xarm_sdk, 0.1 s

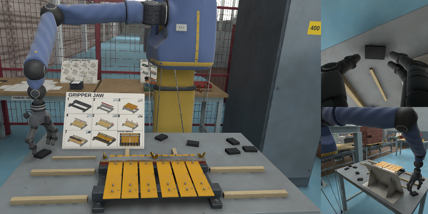R 548 -800 55, 0 0 -100, -88 48 0, 77, tips 0 -51 177, 15 49 178, -15 49 178. Base. Camera 1698 -452 607, -94 17 -30, 17 98 5
arm.set_servo_cartesian([548.0, -800.3, 55.1, 179.9, 0.1, -118.8])
arm.set_gripper_position(431)
arm.move_thumb(0.0, -50.6, 176.8)
arm.move_index(15.2, 49.2, 178.1)
arm.move_middle(-15.2, 49.1, 178.0)
base.move(0.0, 0.0, 0.0)

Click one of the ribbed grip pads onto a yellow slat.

arm.set_servo_cartesian([545.7, -805.3, 49.9, 180.2, -0.1, -118.3])
arm.set_gripper_position(437)
arm.move_thumb(0.0, -51.3, 176.7)
arm.move_index(15.2, 49.5, 178.1)
arm.move_middle(-15.2, 49.5, 178.0)
base.move(0.0, -0.1, 0.0)
